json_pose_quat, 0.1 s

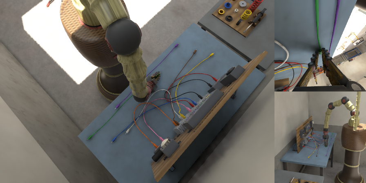R 402 164 24, -32 68 -65, -93 -11 35, 12. Base. Camera 679 -135 1046, -25 12 -96, 55 83 -4
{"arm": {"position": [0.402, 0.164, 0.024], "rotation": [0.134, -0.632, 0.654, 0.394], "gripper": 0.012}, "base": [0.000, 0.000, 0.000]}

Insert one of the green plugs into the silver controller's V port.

{"arm": {"position": [0.402, 0.159, 0.044], "rotation": [0.144, -0.620, 0.668, 0.386], "gripper": 0.000}}
